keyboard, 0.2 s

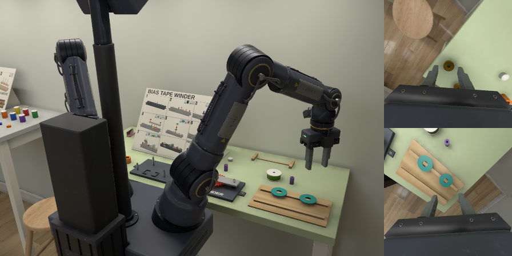R 390 510 947, 0 100 0, 96 0 28, 50. L -508 619 1370, 0 100 0, 99 0 10, 45. Base. Camera 663, -1 37 93, 100 2 0

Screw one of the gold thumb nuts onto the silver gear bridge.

L> d1 f18 w1
